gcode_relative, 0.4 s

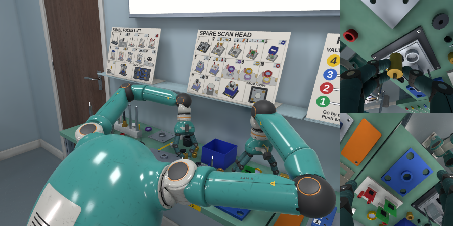R 357 -349 154, 1 0 -100, -69 72 -1, 126, tips 0 -75 146, 12 74 147, -12 74 147. L 398 -26 102, -26 -27 -93, 78 -63 -4, 16, tips 0 17 145, 12 -17 147, -12 -16 146. Base. Camera -410 -596 651, 73 59 -34, 63 -77 0

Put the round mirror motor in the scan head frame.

T2 G91 G1 X11.0 Y-33.2 Z-17.1 A0.1 B-0.2 C6.6 S1.8
